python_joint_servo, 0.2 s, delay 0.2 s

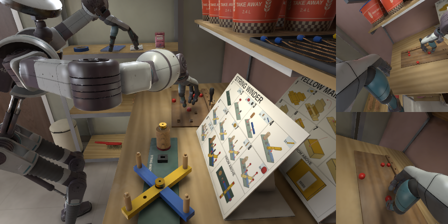R joints -47 113 71 111 73 -48 32, 741 -305 956, 0 0 -100, 94 34 0, 32, tips 22 32 153, 33 84 154, 9 84 154. L joints 147 38 -82 135 86 -97 96, 508 15 1203, 0 0 -100, -100 0 0, 119, tips 21 14 152, 30 -130 154, 6 -130 154. Torso joints 402. Camera 270 -1134 1406, 35 81 -47, 91 -41 -2
right.servo_j([-0.817, 1.979, 1.233, 1.940, 1.275, -0.846, 0.564])
right.gripper.move(0.032)
right.move_thumb(0.022, 0.032, 0.153)
right.move_index(0.033, 0.084, 0.154)
right.move_middle(0.009, 0.084, 0.154)
left.servo_j([2.567, 0.658, -1.424, 2.349, 1.503, -1.695, 1.677])
left.gripper.move(0.119)
left.move_thumb(0.021, 0.014, 0.152)
left.move_index(0.030, -0.130, 0.154)
left.move_middle(0.006, -0.130, 0.154)
torso.move(0.402)

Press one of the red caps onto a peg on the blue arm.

right.servo_j([-0.831, 1.980, 1.220, 1.934, 1.257, -0.824, 0.570])
